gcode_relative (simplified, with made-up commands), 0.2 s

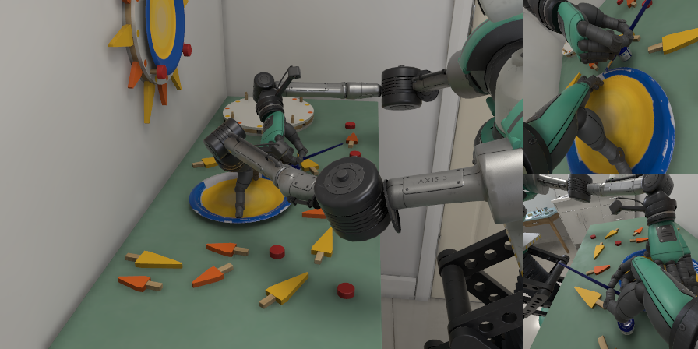R 462 -211 63, -69 22 -69, 27 96 4, 0, tips 18 38 106, 19 53 108, 7 45 62, -10 43 56, -22 42 51. L 576 -133 2, 0 -1 -100, -3 100 -1, 96, tips 15 37 105, 21 -130 107, 5 -130 108, -13 -131 105, -31 -125 83. Base. Camera 331 878 603, 18 -87 -46, -98 -19 -3

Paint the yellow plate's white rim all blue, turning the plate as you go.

T1 G91 G1 X-5.7 Y9.5 Z-0.2 A-0.3 B0.1 C-2.5 S0.0
